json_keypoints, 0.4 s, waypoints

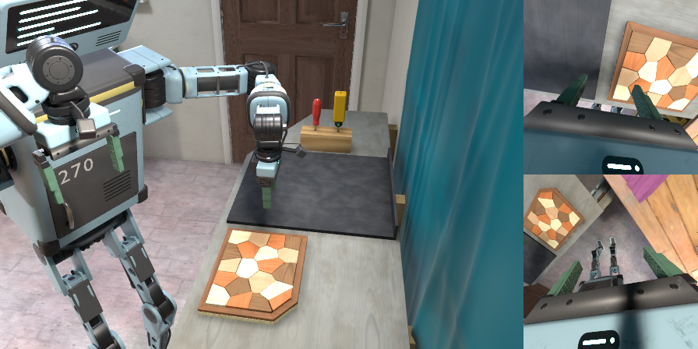R 399 -167 447, 0 0 -100, 0 -100 0, 110. L 415 311 144, 1 0 -100, 47 -88 1, 80. Base. Camera 1050 -467 877, -54 63 -55, 77 63 -3
{"right": {"points": [398.5, -167.2, 566.6, 398.7, -101.7, 446.8, 398.6, -231.7, 446.3]}, "left": {"points": [413.8, 311.3, 264.3, 439.1, 266.9, 144.7, 391.7, 355.2, 143.8]}, "base": [0.0, 0.0, 0.000]}

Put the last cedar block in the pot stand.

{"right": {"points": [398.5, -166.8, 566.7, 398.7, -101.4, 446.9, 398.5, -231.4, 446.5]}, "left": {"points": [398.3, 395.6, 264.6, 423.9, 351.0, 145.1, 377.1, 439.7, 144.2]}, "base": [-0.2, -0.5, 0.000]}
